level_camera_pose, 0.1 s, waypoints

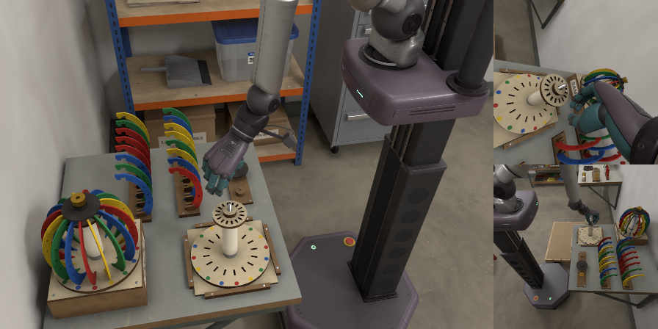R -50 794 793, -22 97 11, -55 -3 -84, 11, tips 16 35 123, 23 61 124, 6 62 124, -10 40 66, -22 39 59. Base. Camera 991, 1 67 74, 100 -1 0
R487699448478597511445497416011t500500500i500500500m500500500r500500500l500500500 B500500500

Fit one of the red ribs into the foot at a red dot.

R486699452470595508463496407019t499495502i501502501m500502502r501500501l500500499
